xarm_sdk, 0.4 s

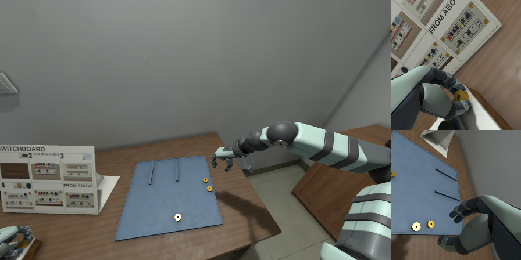R 445 -215 970, -1 0 -100, 70 71 0, 35, tips 13 15 104, 20 63 105, 5 63 105, -9 34 56. L 410 504 843, 0 -1 -100, -99 16 0, 16, tips 14 -26 104, 20 -53 105, 6 -55 105, -9 -34 52. Base. Camera 137 -22 1410, 78 -21 -58, -26 -97 0
right.set_servo_cartesian([445.5, -214.7, 970.3, -179.9, -0.5, 135.4])
right.set_gripper_position(373)
right.move_thumb(12.8, 15.4, 104.1)
right.move_index(19.6, 63.5, 105.1)
right.move_middle(4.9, 63.3, 105.4)
right.move_ring(-8.5, 33.6, 55.9)
left.set_servo_cartesian([409.5, 503.6, 843.2, 179.8, -0.5, -98.9])
left.set_gripper_position(169)
left.move_thumb(14.3, -25.7, 104.2)
left.move_index(19.7, -53.5, 105.1)
left.move_middle(5.6, -55.2, 105.1)
left.move_ring(-8.8, -33.8, 51.5)
base.move(0.0, 0.0, 0.0)

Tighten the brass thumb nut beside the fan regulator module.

right.set_servo_cartesian([446.4, -214.3, 969.9, -179.9, -0.5, 135.4])
right.set_gripper_position(374)
right.move_thumb(12.9, 15.3, 104.1)
right.move_index(19.5, 62.8, 105.5)
right.move_middle(4.9, 63.2, 105.6)
right.move_ring(-8.5, 33.6, 55.2)
left.set_servo_cartesian([410.4, 506.4, 845.3, 179.9, -0.2, -140.0])
left.set_gripper_position(22)
left.move_thumb(13.9, -28.7, 103.7)
left.move_index(19.9, -51.9, 104.9)
left.move_middle(5.7, -53.6, 104.9)
left.move_ring(-8.8, -33.8, 50.2)
base.move(0.1, -0.1, 0.0)
